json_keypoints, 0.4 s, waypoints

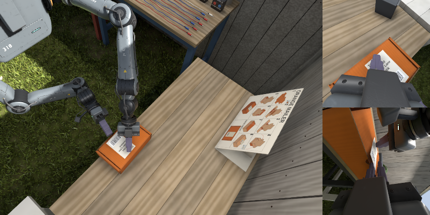R 568 -35 98, 95 -28 -17, 18 0 98, 11. L 691 -32 99, 46 -54 -70, -77 -64 0, 0. Base. Camera 884 -201 1025, -20 41 -89, 79 61 10
{"right": {"points": [454.4, -2.0, 117.8, 565.1, -35.4, 82.3, 570.6, -35.3, 113.0]}, "left": {"points": [635.8, 32.9, 183.1, 683.3, -38.9, 98.8, 698.6, -26.0, 98.9]}, "base": [0.0, 0.0, 0.000]}

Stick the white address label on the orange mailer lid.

{"right": {"points": [434.6, -43.0, 129.0, 541.5, -77.0, 73.6, 554.1, -77.0, 143.8]}, "left": {"points": [612.0, 33.0, 186.6, 659.1, -38.3, 101.8, 674.4, -25.5, 101.8]}, "base": [0.1, 0.0, 0.000]}
